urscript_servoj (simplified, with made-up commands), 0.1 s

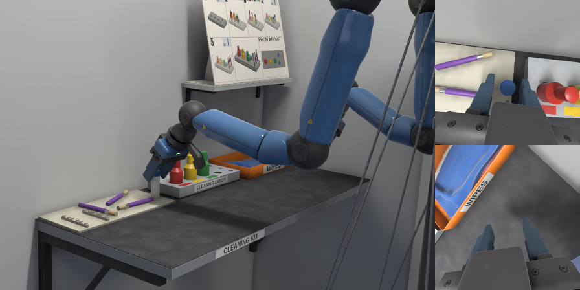R joints 13 -13 126 5 -89 23, 428 -274 97, 42 0 -91, -52 -82 -24, 50. L joints 8 7 97 6 -68 -11, 604 266 73, 59 -2 -81, -4 -100 0, 44. Torso joints 687. Base. Camera -567 1476 517, 61 -77 -21, -78 -63 5
right: servoj([0.2251, -0.2293, 2.2028, 0.0946, -1.5487, 0.4076])
right: rq_move(120)
left: servoj([0.1405, 0.1179, 1.6893, 0.1123, -1.1864, -0.1859])
left: rq_move(136)
set_torso([0.687])
set_base([0.000, 0.000, 0.0000])

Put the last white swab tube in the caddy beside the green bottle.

left: servoj([0.1408, 0.1179, 1.6884, 0.1126, -1.1856, -0.1862])
left: rq_move(244)
set_base([0.000, 0.000, -0.0002])
